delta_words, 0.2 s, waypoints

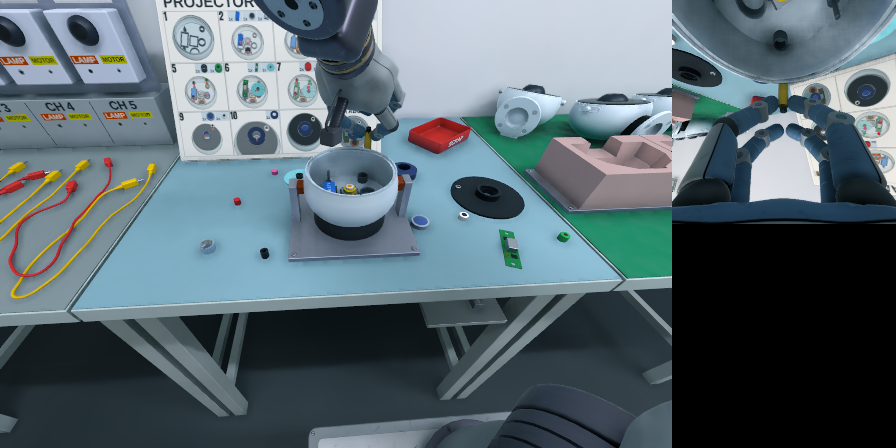R 55 169 417, 29 72 63, -91 0 41, 8, tips 19 -12 147, 18 12 147, -18 9 145, -18 -8 146. Base. Head -4 43. Camera 1071, 0 68 73, 100 0 0

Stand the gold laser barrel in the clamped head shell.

R left 3 up 10 near 7 tipaway 0 close 8t500503499i500495498m500500500r500500500 B500500500 E499500
